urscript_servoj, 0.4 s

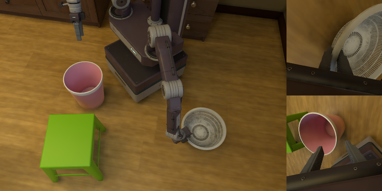R joints 18 7 136 38 37 -15, 349 -181 434, 21 32 -92, -52 -76 -38, 58. L joints 66 95 60 -44 43 -128, 106 591 79, -49 8 -87, -86 15 49, 16. Torso joints 111. Camera 609 800 1405, -30 -40 -87, -82 58 1
servoj([0.3222, 0.1258, 2.3764, 0.6675, 0.6426, -0.2694]) # right
rq_move(120) # right
servoj([1.1453, 1.6572, 1.0415, -0.7748, 0.7509, -2.2270]) # left
rq_move(219) # left
set_torso([0.111])

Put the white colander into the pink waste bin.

servoj([1.0856, 1.3988, 1.3468, -0.6716, 0.7902, -2.0707]) # left
rq_move(255) # left
